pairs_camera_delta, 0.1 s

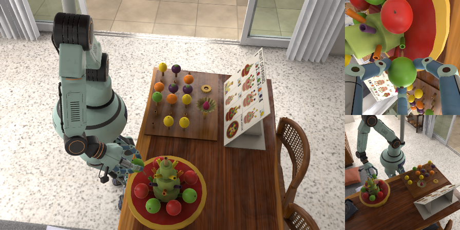R -134 187 1166, 73 41 56, -52 -21 83, 43, tips 0 -30 146, 25 14 146, -26 14 145. Base. Camera 1997, 1 -64 -77

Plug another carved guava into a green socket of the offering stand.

position x=+1 y=+2 z=+1 rotation rx=+0.3 ry=+0.1 rz=-0.4 grip=-15 thumb thumb_x=+0 thumb_y=+16 thumb_z=-6 index index_x=-20 index_y=-11 index_z=-9 middle middle_x=+19 middle_y=-12 middle_z=-9 | base forward=+0 left=+0 turn_left=+0.0
